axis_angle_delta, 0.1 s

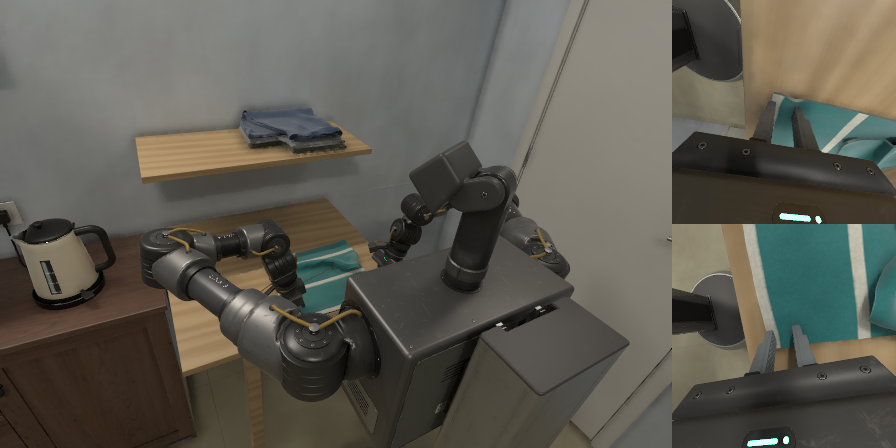R 442 -142 828, -2 38 -93, 100 6 0, 24. L 437 138 827, 0 -24 -97, 100 0 0, 24. Base. Camera -255 422 1623, 73 -41 -54, -45 -89 7

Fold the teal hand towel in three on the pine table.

right position: 0.0 0.0 -0.2; gripper: 1.8
left position: 0.0 0.0 -0.3; gripper: 1.8
base: 0.0 0.0 0.0
